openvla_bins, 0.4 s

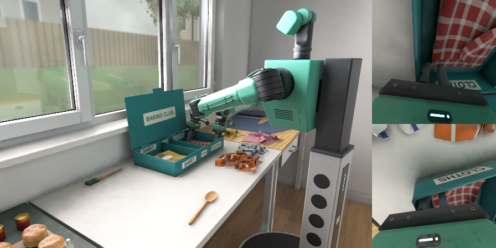R 198 124 1613, -17 98 9, -56 -2 -83, 20. L 26 98 1728, -26 94 21, -57 3 -82, 20. Base. Camera 543, 0 -97 -24

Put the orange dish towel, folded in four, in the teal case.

129 123 128 131 129 126 47 128 125 129 129 128 128 45 128 128 128
